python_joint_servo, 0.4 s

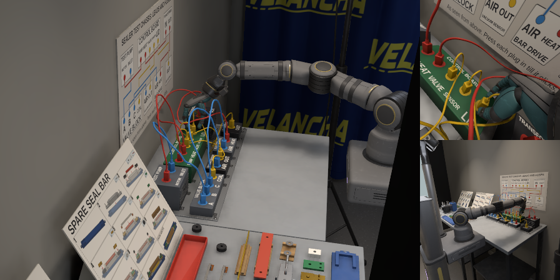R joints 36 80 76 45 -56 51 -4, 694 -35 92, -5 25 -97, 98 18 0, 15, tips 13 20 104, 13 59 105, 5 36 62. Torso joints 575. Base. Camera 313 1800 969, 16 -88 -44, -98 -19 3
arm.servo_j([0.625, 1.396, 1.334, 0.791, -0.985, 0.897, -0.062])
arm.gripper.move(0.015)
arm.move_thumb(0.013, 0.020, 0.104)
arm.move_index(0.013, 0.059, 0.105)
arm.move_middle(0.005, 0.036, 0.062)
torso.move(0.575)
base.move(0.000, 0.000, 0.000)

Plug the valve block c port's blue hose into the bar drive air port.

arm.servo_j([0.624, 1.323, 1.361, 0.733, -0.941, 0.997, -0.087])
arm.move_index(0.012, 0.059, 0.105)
arm.move_middle(0.005, 0.037, 0.063)
